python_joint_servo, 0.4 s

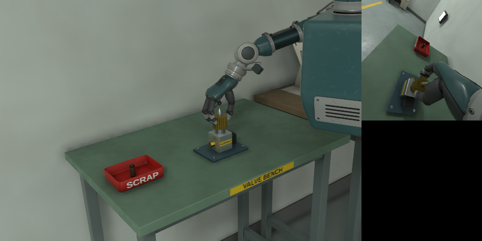R joints 87 76 -105 113 97 -39 -24, 462 -226 117, -1 0 -100, 59 80 -1, 34, tips 15 23 124, 24 71 125, 6 74 125, -10 42 56, -22 42 51. Torso joints 767. Base. Camera -107 854 604, 52 -77 -37, -84 -54 -6
arm.servo_j([1.518, 1.327, -1.835, 1.974, 1.690, -0.685, -0.415])
arm.gripper.move(0.034)
arm.move_thumb(0.015, 0.023, 0.124)
arm.move_index(0.024, 0.071, 0.125)
arm.move_middle(0.006, 0.074, 0.125)
arm.move_ring(-0.010, 0.042, 0.056)
arm.move_little(-0.022, 0.042, 0.051)
torso.move(0.767)
base.move(0.000, 0.000, 0.000)

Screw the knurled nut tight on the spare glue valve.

arm.servo_j([1.476, 1.347, -1.822, 2.157, 0.974, -0.750, 0.649])
arm.gripper.move(0.020)
arm.move_thumb(0.019, 0.055, 0.113)
arm.move_index(0.022, 0.055, 0.121)
arm.move_middle(0.006, 0.057, 0.120)
arm.move_ring(-0.010, 0.042, 0.057)
arm.move_little(-0.021, 0.042, 0.051)
base.move(0.000, 0.000, -0.001)
